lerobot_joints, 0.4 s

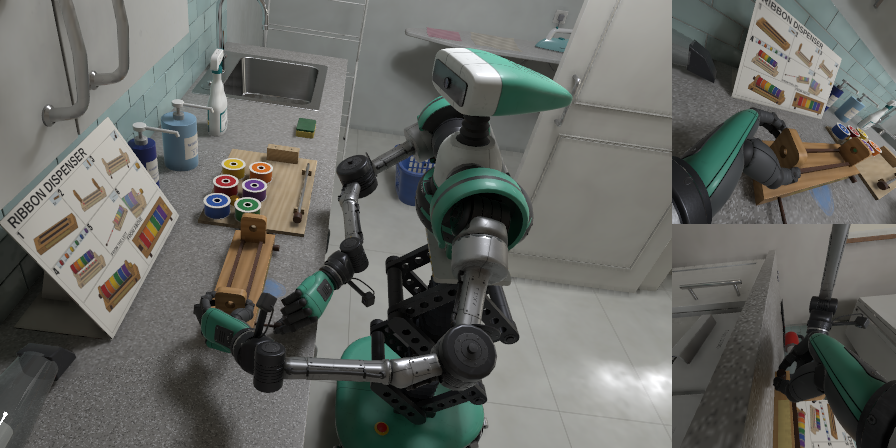R joints 67 -15 -91 80 -4 -47 22, 420 355 931, 76 22 -61, -1 95 33, 3, tips 15 35 124, 16 60 125, 7 45 63, -10 43 56, -22 42 50. L joints 17 68 -8 81 138 -58 -3, 523 363 990, 1 -93 -38, -100 0 -1, 54, tips 16 -12 124, 24 -82 125, 6 -82 125, -10 -43 56, -22 -41 51. Torso joints 249. Base. Camera 366 1059 1725, -3 -81 -59, -99 -5 13
{"right_j1.pos": 67.3, "right_j2.pos": -14.6, "right_j3.pos": -90.8, "right_j4.pos": 80.3, "right_j5.pos": -3.9, "right_j6.pos": -47.0, "right_j7.pos": 21.9, "right_grip.pos": 3, "right_thumb_x.pos": 15.4, "right_thumb_y.pos": 34.5, "right_thumb_z.pos": 124.0, "right_index_x.pos": 15.6, "right_index_y.pos": 60.0, "right_index_z.pos": 125.2, "right_middle_x.pos": 6.9, "right_middle_y.pos": 44.7, "right_middle_z.pos": 62.9, "right_ring_x.pos": -9.9, "right_ring_y.pos": 42.9, "right_ring_z.pos": 55.8, "right_little_x.pos": -21.9, "right_little_y.pos": 41.8, "right_little_z.pos": 50.3, "left_j1.pos": 17.1, "left_j2.pos": 68.0, "left_j3.pos": -7.7, "left_j4.pos": 81.0, "left_j5.pos": 137.7, "left_j6.pos": -57.7, "left_j7.pos": -3.1, "left_grip.pos": 57, "left_thumb_x.pos": 15.6, "left_thumb_y.pos": -12.2, "left_thumb_z.pos": 124.4, "left_index_x.pos": 24.3, "left_index_y.pos": -81.5, "left_index_z.pos": 125.3, "left_middle_x.pos": 6.4, "left_middle_y.pos": -81.6, "left_middle_z.pos": 125.2, "left_ring_x.pos": -9.9, "left_ring_y.pos": -43.3, "left_ring_z.pos": 55.8, "left_little_x.pos": -21.7, "left_little_y.pos": -41.3, "left_little_z.pos": 51.3, "t1.pos": 249.4, "forward.pos": 0.0, "left.pos": 0.0, "turn_left.pos": 0.0}

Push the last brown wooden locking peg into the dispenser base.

{"right_j1.pos": 67.4, "right_j2.pos": -14.8, "right_j3.pos": -90.7, "right_j4.pos": 79.3, "right_j5.pos": -3.7, "right_j6.pos": -46.2, "right_j7.pos": 21.7, "right_grip.pos": 0, "right_thumb_x.pos": 15.5, "right_thumb_y.pos": 41.5, "right_thumb_z.pos": 121.9, "right_index_x.pos": 16.6, "right_index_y.pos": 52.7, "right_index_z.pos": 123.1, "right_middle_x.pos": 6.9, "right_middle_y.pos": 44.2, "right_middle_z.pos": 63.6, "right_ring_x.pos": -10.1, "right_ring_y.pos": 42.8, "right_ring_z.pos": 55.8, "right_little_x.pos": -20.9, "right_little_y.pos": 41.1, "right_little_z.pos": 51.1, "left_j1.pos": 16.9, "left_j2.pos": 68.0, "left_j3.pos": -7.6, "left_j4.pos": 81.0, "left_j5.pos": 137.7, "left_j6.pos": -57.8, "left_j7.pos": -3.1, "left_grip.pos": 41, "left_thumb_x.pos": 14.6, "left_thumb_y.pos": -37.2, "left_thumb_z.pos": 119.4, "left_index_x.pos": 22.7, "left_index_y.pos": -66.8, "left_index_z.pos": 123.5, "left_middle_x.pos": 5.7, "left_middle_y.pos": -67.7, "left_middle_z.pos": 122.2, "left_ring_x.pos": -10.0, "left_ring_y.pos": -43.2, "left_ring_z.pos": 55.8, "left_little_x.pos": -20.8, "left_little_y.pos": -40.4, "left_little_z.pos": 52.0, "t1.pos": 249.4, "forward.pos": 0.0, "left.pos": 0.1, "turn_left.pos": 0.0}
